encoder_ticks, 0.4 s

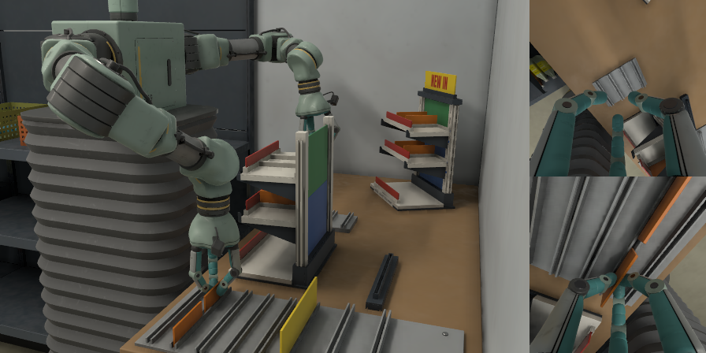R joints 88 50 -124 124 -134 73 61, 363 -248 797, 0 0 -100, -100 0 0, 0, tips 0 -10 146, 7 5 145, -5 5 146. L joints 98 69 -102 131 -129 95 36, 404 318 959, 19 0 -98, 98 3 19, 36, tips 0 26 147, 23 -13 146, -23 -13 146. Torso joints 380. Base. Camera 784 -1091 1260, -34 90 -25, 93 36 0
3046,2613,633,3461,522,2878,2738,0,0,-10,146,7,5,145,-5,5,146,3163,2834,885,3538,577,3127,2459,36,0,26,147,23,-13,146,-23,-13,146,380,0,0,2048

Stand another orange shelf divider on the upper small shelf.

3095,2626,644,3496,555,2914,2721,22,0,15,132,-16,-10,126,20,-12,123,3164,2835,885,3538,576,3127,2459,37,0,26,147,22,-13,146,-23,-13,146,380,0,0,2048
